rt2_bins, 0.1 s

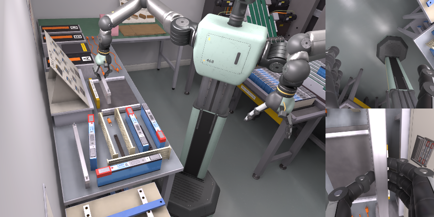R 155 -648 237, 7 -6 -100, 71 -70 9, 14, tips 0 -15 144, 23 17 146, 0 17 146, -23 16 146. L 422 244 467, 0 0 -100, 0 -100 0, 126, tips 0 76 145, 23 -74 147, 0 -74 147, -23 -74 147. Base. Camera 1231 68 1039, -75 -22 -62, -37 92 12

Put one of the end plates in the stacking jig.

0 113 113 128 128 128 128 255 128 128 128 128 128 128 128 128 128 128 128 128 128 128 128 128 128 128 0 128 128 128 128 128 128 128 128 128 128 128 128 128 128 128
